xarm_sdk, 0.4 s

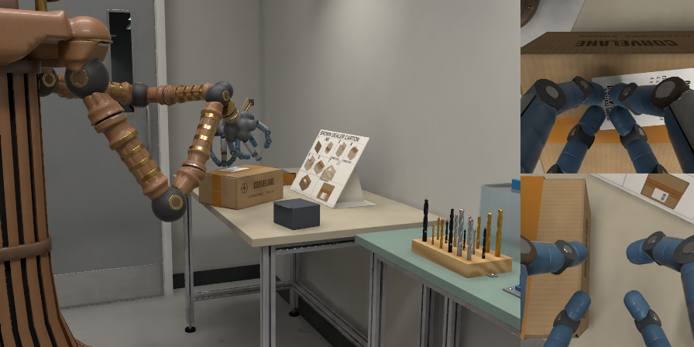R 712 -244 226, 69 15 -71, -34 -80 -50, 59, tips 0 -39 179, 39 0 179, 0 39 179, -40 0 179. L 705 -38 158, 0 0 -100, 54 84 1, 14, tips 0 17 179, 17 0 179, 0 -17 179, -17 0 179. Base. Camera -520 -1879 467, 60 78 -16, 79 -61 0
right.set_servo_cartesian([711.9, -244.1, 225.8, -144.7, -30.1, -42.6])
right.set_gripper_position(258)
right.move_thumb(0.0, -39.5, 178.5)
right.move_index(39.3, -0.4, 178.8)
right.move_middle(0.2, 39.4, 178.9)
right.move_ring(-39.6, 0.3, 178.6)
left.set_servo_cartesian([704.9, -38.2, 158.1, 179.7, 0.0, 147.3])
left.set_gripper_position(61)
left.move_thumb(0.0, 17.1, 178.6)
left.move_index(16.8, 0.1, 178.9)
left.move_middle(-0.1, -16.5, 178.6)
left.move_ring(-16.7, 0.0, 178.9)
base.move(0.0, 0.0, 0.0)

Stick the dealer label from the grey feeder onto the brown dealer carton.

right.set_servo_cartesian([711.0, -243.2, 226.9, -144.7, -30.1, -42.6])
right.move_thumb(0.0, -39.1, 178.5)
right.move_index(38.8, -0.4, 178.9)
right.move_middle(0.2, 39.0, 178.9)
right.move_ring(-39.1, 0.3, 178.6)
left.set_servo_cartesian([687.9, 32.0, 216.1, 179.8, -0.1, 147.2])
left.set_gripper_position(250)
left.move_thumb(0.0, 39.4, 178.5)
left.move_index(39.3, 0.1, 178.5)
left.move_middle(-0.1, -39.1, 178.2)
left.move_ring(-39.0, 0.0, 178.5)
base.move(0.2, -0.1, 0.0)
